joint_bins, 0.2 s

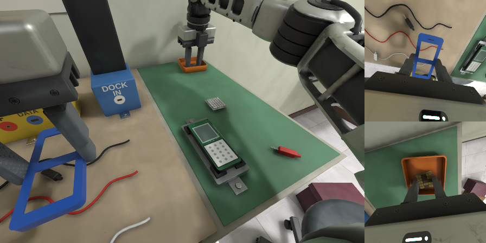R joints 102 17 -92 39 -85 94 -168, 626 -198 20, 10 2 -99, 17 -99 0, 34. L joints 148 34 -101 126 -38 83 -86, 233 87 107, 0 0 -100, 17 -99 0, 51. Torso joints 227. Base. Head -15 44. Camera 119 -21 242, 69 -18 -70, -26 -97 0

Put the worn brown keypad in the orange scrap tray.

128 128 128 128 128 128 128 113 128 128 128 128 128 128 128 83 128 128 128 128 128 128
